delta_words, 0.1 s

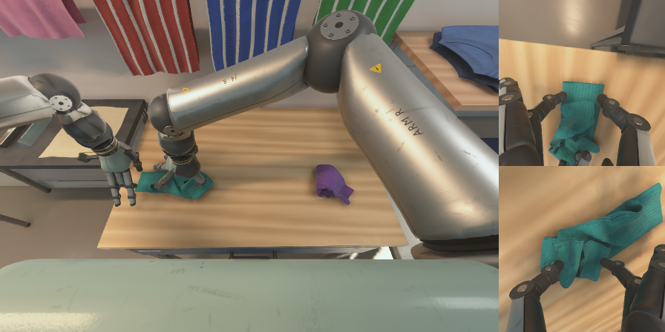R -200 543 297, -18 98 10, -87 -21 45, 55, tips 0 -37 145, 23 102 129, 0 36 146, -23 99 132. L -374 545 306, 0 100 -2, -4 2 100, 45, tips 0 32 145, 23 -98 133, 0 -31 147, -23 -99 132. Base. Head 0 57. Camera 1390, 0 84 54, 100 0 0

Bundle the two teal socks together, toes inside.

R up 6 near 1 close 1t500500500i500500500m500499500r500504496 L right 0 open 1t500500500i500495495m500500500r500497497 B500500500 E500499
